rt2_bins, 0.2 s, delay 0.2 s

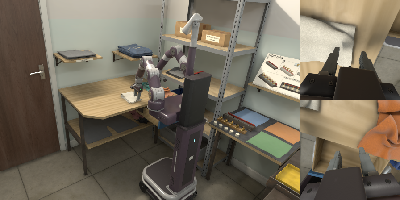R 457 -148 917, 8 0 -100, 49 -87 4, 44. L 519 31 859, 12 0 -99, -99 0 -12, 50. Base. Camera -1019 1168 1744, 69 -58 -43, -62 -78 6

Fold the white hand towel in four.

0 128 128 128 128 128 128 136 129 129 128 128 128 128 118 128 128 128
